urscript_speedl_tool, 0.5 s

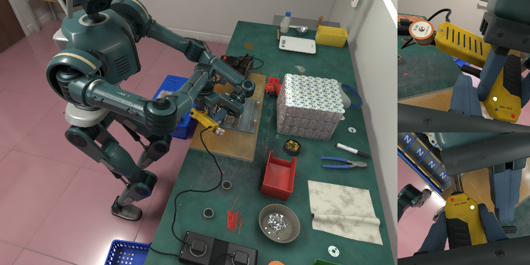R 35 764 816, 4 100 3, 71 -1 -71, 46. L 72 763 774, -68 25 -68, -71 0 71, 0. Base. Camera 868, 1 73 68, 100 -1 0

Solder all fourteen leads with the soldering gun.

speedl(in_tool([0.000, 0.000, 0.000, 0.00, 0.00, 0.00]), a=5) # right
rq_move(170) # right
speedl(in_tool([0.000, 0.000, 0.000, 0.00, 0.00, 0.00]), a=5) # left
rq_move(246) # left
set_base([0.000, 0.000, 0.000])
